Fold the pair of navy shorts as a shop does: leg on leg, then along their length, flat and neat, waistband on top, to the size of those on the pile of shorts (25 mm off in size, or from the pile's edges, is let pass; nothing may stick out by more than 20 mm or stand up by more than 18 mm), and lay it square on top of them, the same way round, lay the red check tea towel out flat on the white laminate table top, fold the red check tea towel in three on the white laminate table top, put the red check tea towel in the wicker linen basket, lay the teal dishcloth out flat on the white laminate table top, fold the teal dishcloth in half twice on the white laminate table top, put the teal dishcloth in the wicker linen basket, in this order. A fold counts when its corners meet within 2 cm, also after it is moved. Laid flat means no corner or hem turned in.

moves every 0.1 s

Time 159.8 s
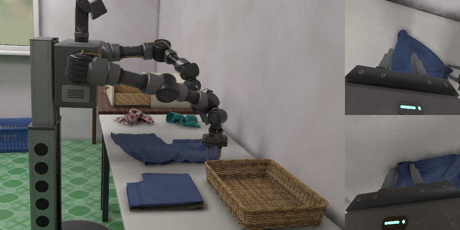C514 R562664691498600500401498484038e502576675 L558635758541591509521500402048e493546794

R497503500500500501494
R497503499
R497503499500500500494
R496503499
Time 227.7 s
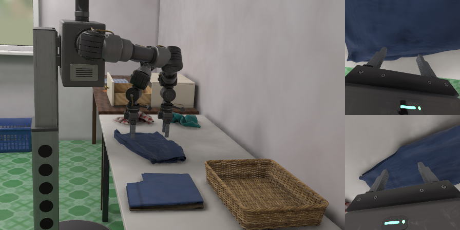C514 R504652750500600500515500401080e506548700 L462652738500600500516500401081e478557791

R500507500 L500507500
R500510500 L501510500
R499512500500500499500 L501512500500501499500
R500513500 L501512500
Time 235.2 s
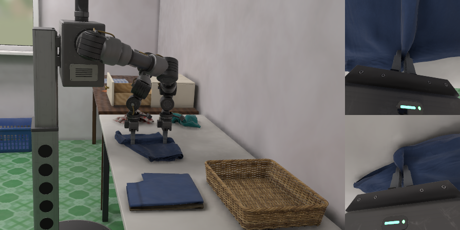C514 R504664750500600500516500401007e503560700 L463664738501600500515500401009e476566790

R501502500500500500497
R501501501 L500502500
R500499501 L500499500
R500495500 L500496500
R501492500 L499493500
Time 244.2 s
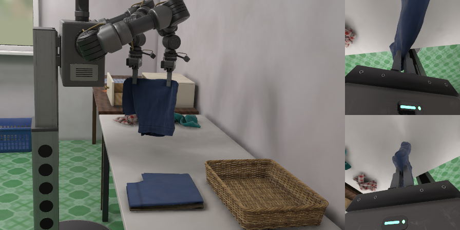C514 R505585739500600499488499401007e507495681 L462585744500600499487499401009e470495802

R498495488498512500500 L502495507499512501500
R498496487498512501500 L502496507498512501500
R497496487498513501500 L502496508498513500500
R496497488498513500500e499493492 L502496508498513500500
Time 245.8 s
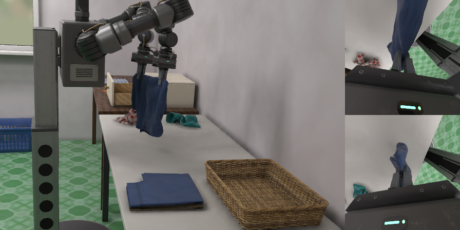C514 R496581721491599493424489436007e511492667 L468581752491599493424488436008e464496816

R490498491499511501500 L504498502499511501497e496490498
R490499492499511501500 L504498501499511501497
R490499493499511501500 L504499502499511501497
R491499494499510502500 L504499502499510501497
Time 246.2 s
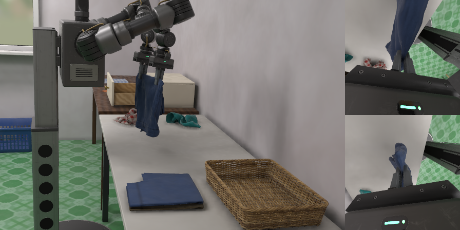C514 R491581717488599494414486452006e512493663 L470580753488599494413486452008e463494816

R491499494499509502500 L503499502499509501497
R491499495499509501500 L503499501500509501497
R491499495499508501500 L503499501500508501497
R492499495499507501500 L503499501500507501497
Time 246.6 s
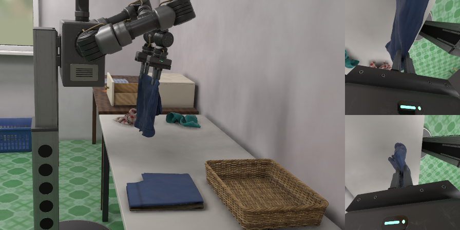C514 R488580715486599494409484462006e512494661 L471580754486599494409485462008e463494815

R493500496499506501500 L502499501499506501497
R494500497500506501500 L502499501499506501497
L501500501500503500497
L500500500500501500497
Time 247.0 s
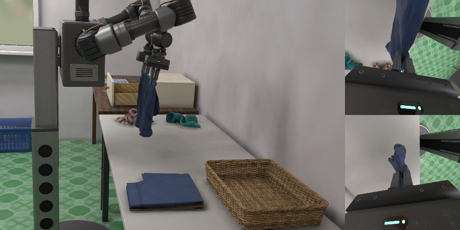C514 R485580713484599495406483470006e513495659 L472580754484599495406483470008e464494814

L499499499500500500497
L499499500500500500497
L500500500500500500497
L500500500500500500497
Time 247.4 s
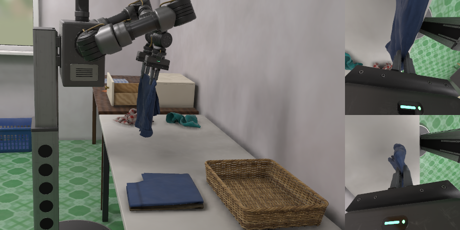C514 R485580713484599495406483470006e513495659 L472580754484599495406483470008e464494814

L500500500500501500497
L500499500500501500497
L499499500500500500497
hold
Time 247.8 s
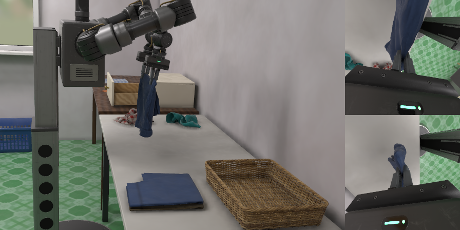C514 R485580713484599495406483470006e513495659 L472580754484599495406483471008e464494814

hold
hold
hold
hold
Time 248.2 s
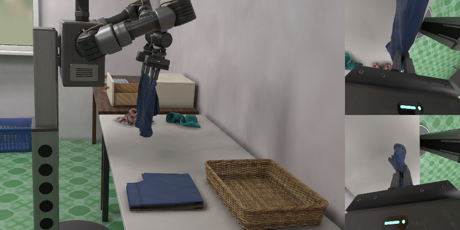C514 R485580713484599495406483470006e513495659 L472580754484599495406483471008e464494814

hold
B500500496
B500500490
B500500483
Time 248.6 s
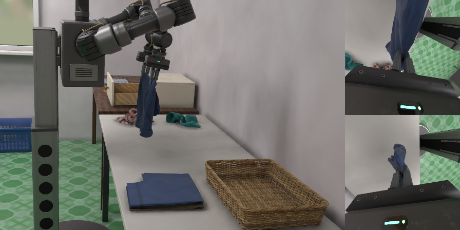C514 R485580712484599495406483471006e512495658 L473580753484599495406483472008e465494814

L500499499500500500497 B500500478
R500499498 L501499499501500500497 B500500472
L500500499501501500497 B500500466
L500500499500501500497 B500500460
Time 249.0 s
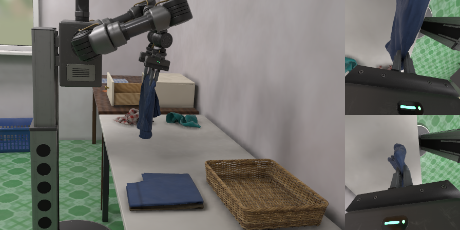C514 R485580706483599496404483478006e508495648 L476580748484599497404483478008e474493807

L500499499500500500497 B500500455
L500499499500500500497 B500500451
L499499500500500500497 B500500445
L499500500500500500497 B500500441
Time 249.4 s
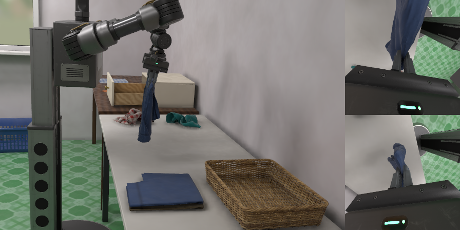C514 R484580691483599499402483493006e498495631 L481580733483599499402483494008e487494794

R499500499499501500500 L500500499500501500497 B500500436
L500499499500501500497 B500500433
L499499500500500500497 B500500428
L499499500500500500497 B500500425
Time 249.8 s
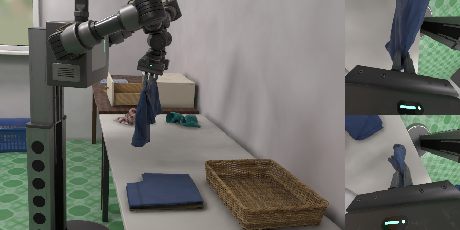C514 R479581672483599502402483514006e481495612 L485580715483599502402483514008e503494772

L499499499500500500497 B500500423
L499499500500500500497 B500500419
R499499499 L499500500500500500497 B500500418
L499500500500501500497 B500500416
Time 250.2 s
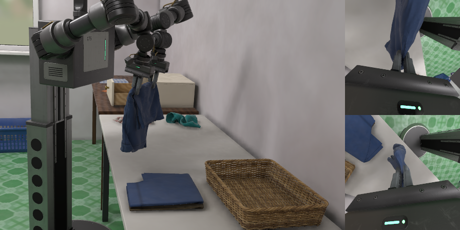C514 R468580652484599506409483537006e456495593 L484580692484599506409483537008e516494744

L500499500500501500497 B500500415
L500499500500500500497 B500500413
L499499500500500499497 B500500413
L499499501500500499497 B500500413
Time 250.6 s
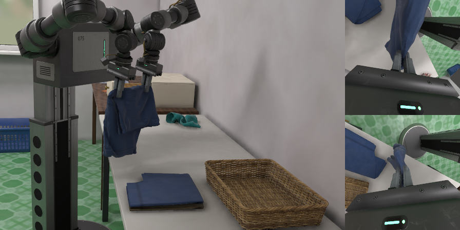C514 R452580634486599510421483559006e425495580 L478580668487599510421483559008e521494710

L499499501500500500497 B500500414
L500499501500500500497 B500500415
L500500501500500500497 B500500417
L500500501500500500497 B500500418
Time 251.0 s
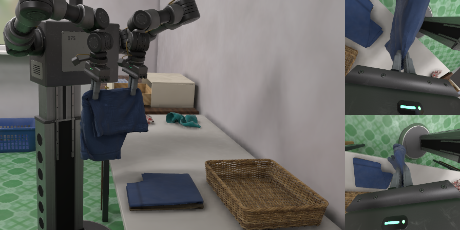C514 R434580622488599513436483575006e392495575 L467580650489599513436483575008e518494677

L499499501500500500497 B500500420
L499499500499501500497 B500500423
L500499500499501500497 B500500426
L500499501500500500497 B500500429
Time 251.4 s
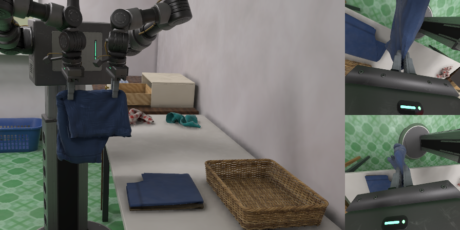C514 R410580613492599515458483589006e361495579 L449580632493599515458483589008e507494649

R501499501 L501499501500500500497 B500500432
L500500501500500500497 B500500437
L500500501500500500497 B500500442
L500500501500500500497 B500500446
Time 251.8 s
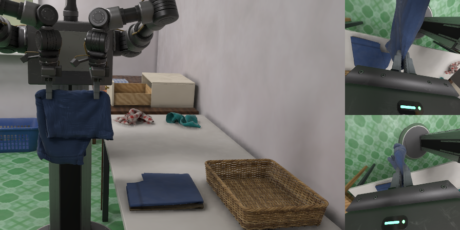C514 R394580611495599516474483595006e337495587 L436580623496599516474483595008e494494627

L501499501500500500497 B500500450
L501499501500500500497 B500500456
L501499500500500500497 B500500462
L501500500500500500497 B500500467
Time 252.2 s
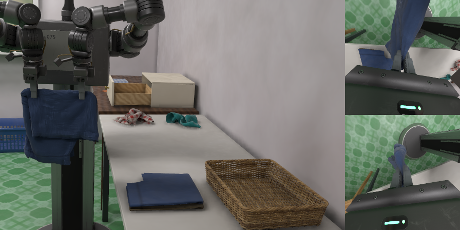C514 R379580612498599517489483598006e322495595 L422580617499599517489483598008e483494614

L501500501500500500497 B500500472
R501500500 L501500501500500500497 B500500478
L500499501500500501497 B500500485
R501499500500500500500 L501499500500500501497 B500500491
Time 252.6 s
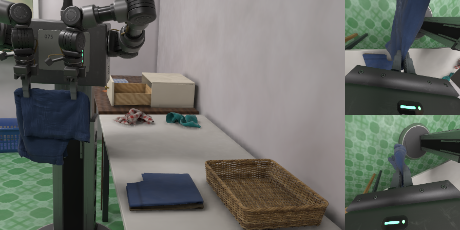C514 R373580613499599517496483598006e314495600 L416580615499599517495483598008e476494608

L502499500500500500497
L501500500500500500497 B505500499
L500500501500501500497 B512500501
R500500499500500500500 L500500499500501500497 B521500501
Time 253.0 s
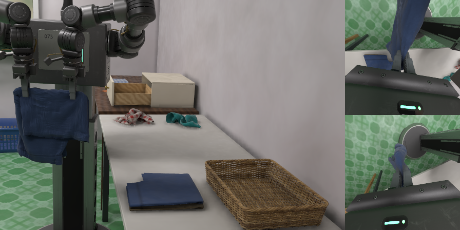C514 R373580612499599517496483599006e314495598 L416580613499599517496483599008e476494605

L500501496500500500497 B528500501
L500501496500500500497 B536500501
L500500498501500500497 B543500501
L500499500500500500497 B550500501
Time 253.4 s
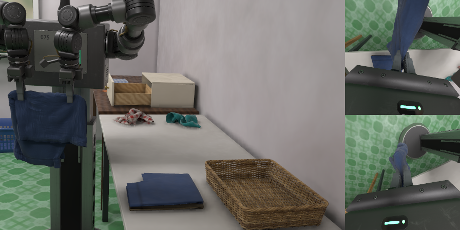C514 R374580596499599517496483598006e314495583 L417580598499599517496483598008e477494590

L500500499500500500497 B555500500
B559500500
B564500501
L500500499500500500497 B567500501
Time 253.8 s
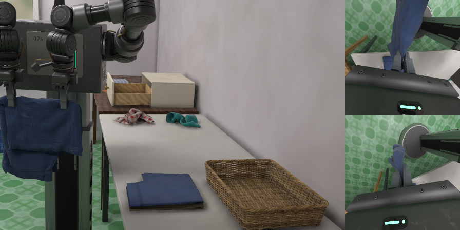C514 R375580574499599517496483598006e316495558 L417580576499599517496483598008e478494565

B571500501
B571500501
B570500501
B571500501
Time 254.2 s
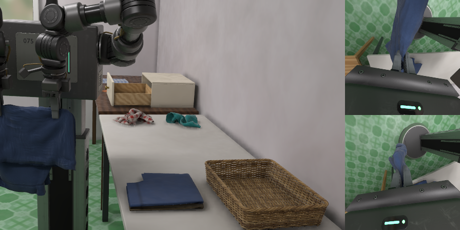C514 R376580540499599517496483598006e317495527 L419580542499599517495483598008e480494535

B569500501
B567500501
R500500500 B563500501
B559500501
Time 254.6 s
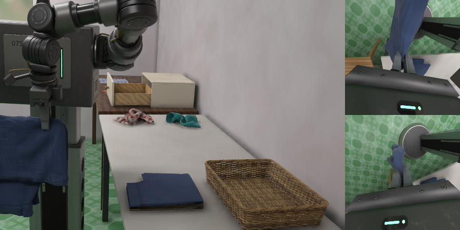C514 R378580511499599517495483598006e319495498 L421580513499599517495483598008e481494506

B553500500
B547500500
B540500501
B533500501
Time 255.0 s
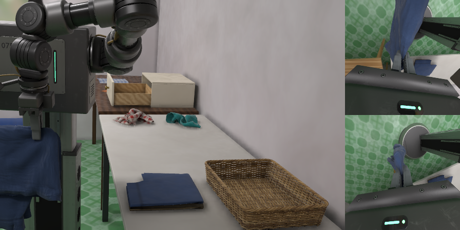C514 R379581490499598517495483598006e320495477 L422580492499599517495483598008e482494485

B526500500
B519500500
B510500500
B503500501
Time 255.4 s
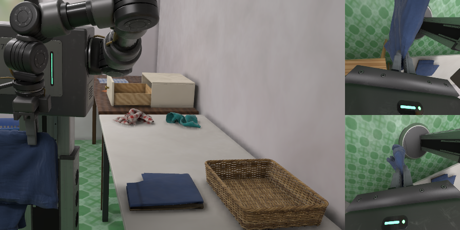C514 R380581481499598517495483598006e321495468 L422580483499599517495483598008e483494477

B500500505
B499500511
B500500518
B500500525
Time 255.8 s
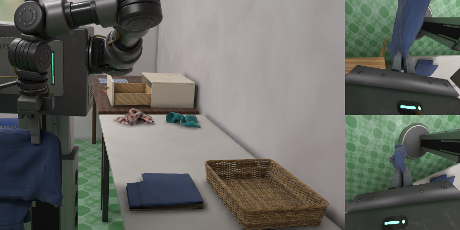C514 R382580482498599517492483598006e324495466 L425580485499599516492484598008e486494480

L502500499 B500500531
B500500537
R501499502 B500500542
B500500548
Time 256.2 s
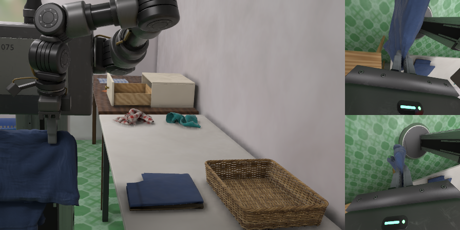C514 R391580480497599517483483597006e336495459 L433580488497599517483483597008e495494490

L501500500500500500497 B500500554
L501500500500500500497 B500500558
L501500500500500500497 B500500562
L500499501500500500497 B500500566
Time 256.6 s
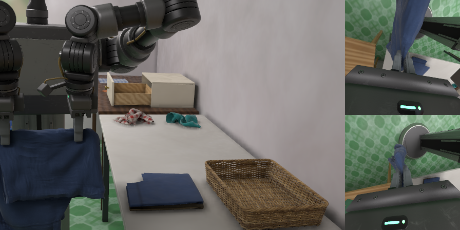C514 R409580481494599516466483592006e357495450 L449580496494599516465483592008e509494508

R500499501 L500499501500500500497 B500500572
R500499501500499500500 L500499501500500500497 B500500575
R501499501 L501499501500500500497 B500500577
L500499501500499500497 B500500581
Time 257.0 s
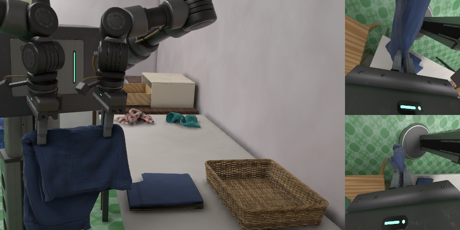C514 R429580486490599514446483582006e385495445 L465580510491599514446483582008e521494534

L500499501500499500497 B500500582
L500500501500500500497 B500500583
L499500500500500500497 B500500586
L499499501500500500497 B500500587
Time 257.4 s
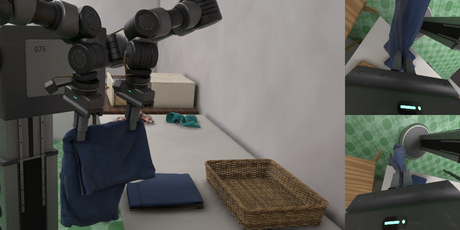C514 R450580497487599511427483566006e418495446 L479580529487599511427483566008e527494566

L500499501500500500497 B500500587
L500499501500500500497 B500500585
L499499500500500500497 B500500585
L499499500500500499497 B500500583
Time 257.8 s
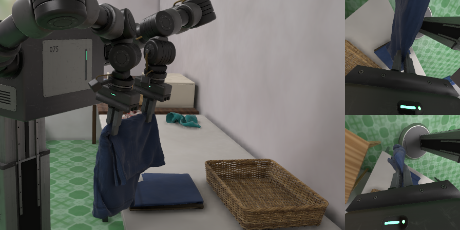C514 R469580514485599508412483545006e450495456 L488580552485598508413483546008e525494600

L499499500500499499497 B500500583
L499500500500499500497 B500500581
L499500500500500500497 B500500578
L500499500500500500497 B500500574
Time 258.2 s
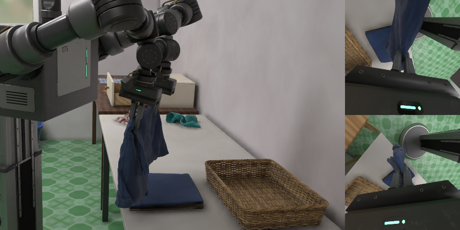C514 R480580530483599504405483525006e477495472 L491580572484599504405483525008e515494630

L500499500500500500497 B500500571
L499499500500500500497 B500500567
L499499500500500500497 B500500562
L499499499500500500497 B500500558
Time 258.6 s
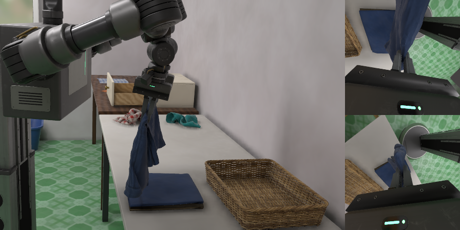C514 R488580551483599500402483503006e496495491 L489580594483599500401483503008e501494653

L500500499500500500497 B500500553
L500500499500500500497 B500500548
L500499499500499500497 B500500542
Re498496500 L499499499500500500497 B500500536
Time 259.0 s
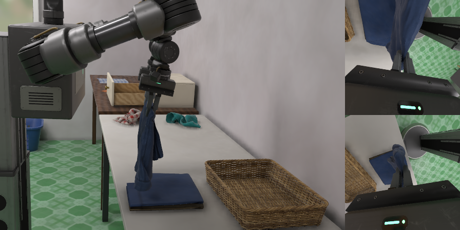C514 R490580563483599498402483490006e508495506 L486580606483599498402483490008e489494668

R500500498 L499499499501500500497 B500500529
L500499499501500500497 B500500523
L500500499500500500497 B500500517
L500500499500500500497 B500500512
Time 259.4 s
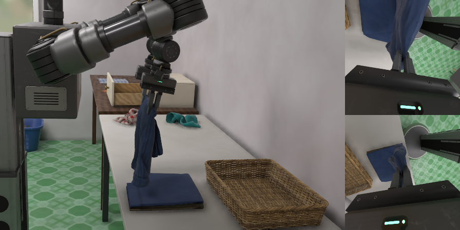C514 R491580571483599496403483481006e512494515 L483580613483599497403483482008e482494674

L500500500500500500497
R499499499 L500499500500500500497
L500499499500500500497
L500499499
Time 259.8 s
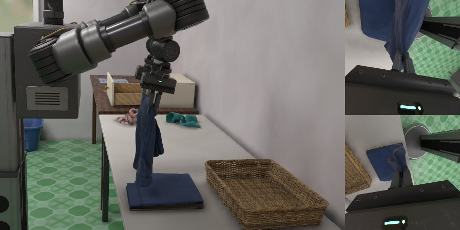C514 R491580572483599496403483480006e513494516 L483580614483599497403483481008e481494675

hold
hold
hold
hold
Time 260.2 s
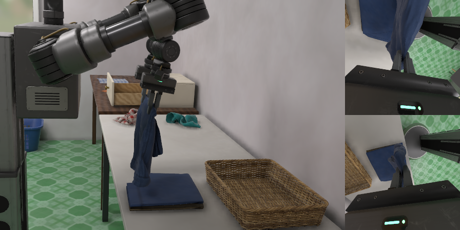C514 R491580572483599496403483480006e512494515 L483580614483599497403483481008e481494675

hold
hold
hold
hold
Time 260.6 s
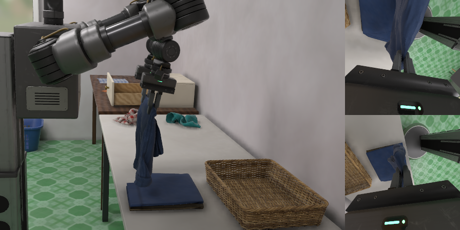C514 R491580572483599496403483480006e512494515 L483580614483599497403483481008e481494675

hold
hold
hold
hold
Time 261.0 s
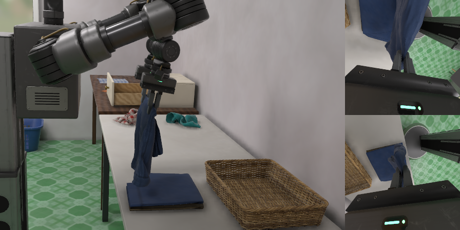C514 R491580572483599496403483480006e512494515 L483580614483599497403483481008e481494675

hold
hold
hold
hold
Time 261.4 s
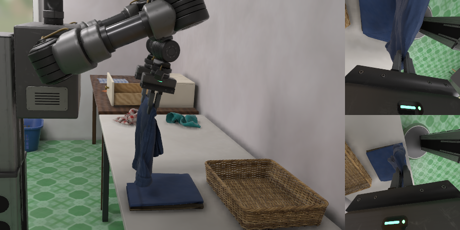C514 R491580572483599496403483480006e512494516 L483580614483599497403483481008e481494675

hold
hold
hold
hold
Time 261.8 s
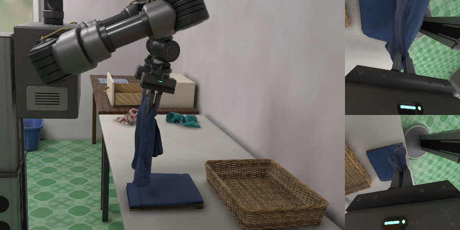C514 R491580572483599496403483480006e512494516 L483580614483599497403483481008e481494675

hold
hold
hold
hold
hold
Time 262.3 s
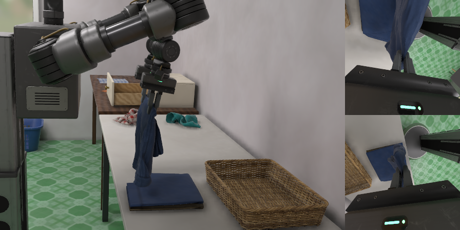C514 R491580572483599496403483480006e512494516 L483580614483599497403483481008e481494675

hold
R498501500500500501500 L498501500500500501500
R497501500499500503500 L497502500500500503500
R496502500499500504500 L496502500499500504500
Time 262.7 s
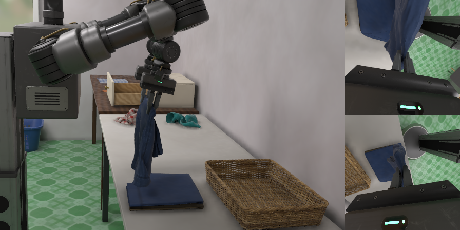C514 R490581572481598496404480481006e513495516 L482581614481598497404481482008e481495675

R494503500499500505500 L494503500499500505497
R493504500499500506500 L493504500499499507497
R492505500499500508500 L492505500498499508497
R491505500498500509500 L491505501498500508497
